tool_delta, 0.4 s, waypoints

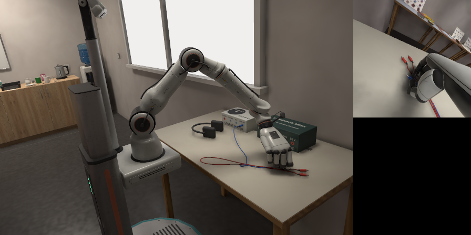R 421 661 1021, 6 100 0, 19 -1 -98, 0, tips 24 62 155, 25 90 156, 9 62 106, -14 57 94, -30 55 85. Base. Camera 660, -4 34 94, 99 10 0

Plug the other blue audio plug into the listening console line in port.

R500499503501500500501t500501498i501496499m500500496r500501496l500501498 B500500500
